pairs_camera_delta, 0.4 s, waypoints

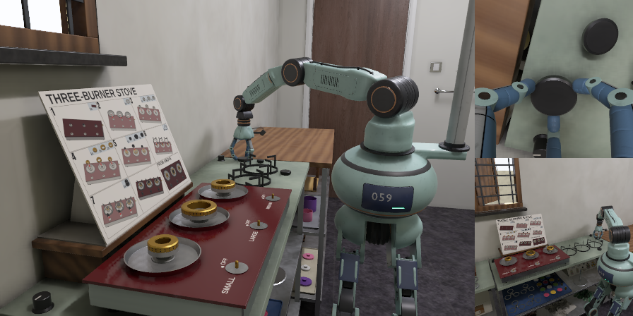R 29 -4 1740, 0 97 23, -41 21 -89, 53, tips 0 -34 146, 30 17 146, -30 17 147. Base. Camera 408, 0 -97 -23

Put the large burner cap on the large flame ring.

position x=-1 y=-24 z=-11 grip=-15 thumb thumb_x=+0 thumb_y=+13 thumb_z=-4 index index_x=-17 index_y=-9 index_z=-6 middle middle_x=+18 middle_y=-9 middle_z=-6
